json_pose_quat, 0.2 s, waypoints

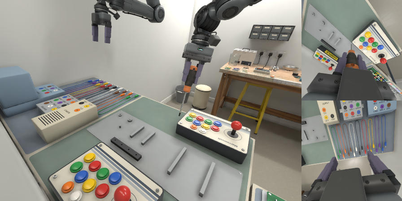R 274 -290 325, 17 0 -99, 0 -100 0, 94. L 260 224 227, 28 0 -96, -53 83 -16, 32. Base. Camera 753 401 400, -71 -52 -48, -60 80 4
{"right": {"position": [0.274, -0.290, 0.325], "rotation": [0.001, -0.996, -0.001, -0.084], "gripper": 0.094}, "left": {"position": [0.260, 0.224, 0.227], "rotation": [0.137, -0.286, 0.948, -0.042], "gripper": 0.032}, "base": [0.000, 0.000, 0.000]}

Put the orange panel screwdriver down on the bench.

{"right": {"position": [0.275, -0.290, 0.325], "rotation": [0.000, -0.996, -0.001, -0.085]}, "left": {"position": [0.252, 0.220, 0.225], "rotation": [0.168, -0.354, 0.918, -0.069], "gripper": 0.023}}
